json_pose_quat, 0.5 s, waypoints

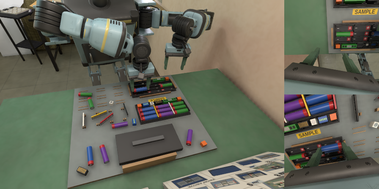R 462 98 57, 0 0 -100, -7 -100 0, 64. L 404 300 97, 0 0 -100, -31 -95 0, 75. Base. Camera 970 -78 546, -66 24 -71, 32 95 3
{"right": {"position": [0.462, 0.098, 0.057], "rotation": [0.002, -0.999, 0.035, 0.001], "gripper": 0.064}, "left": {"position": [0.404, 0.300, 0.097], "rotation": [0.002, 0.987, -0.158, -0.001], "gripper": 0.075}, "base": [0.000, 0.000, 0.000]}

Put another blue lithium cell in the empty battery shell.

{"right": {"position": [0.462, 0.098, 0.038], "rotation": [0.003, -1.000, 0.030, -0.001], "gripper": 0.062}}
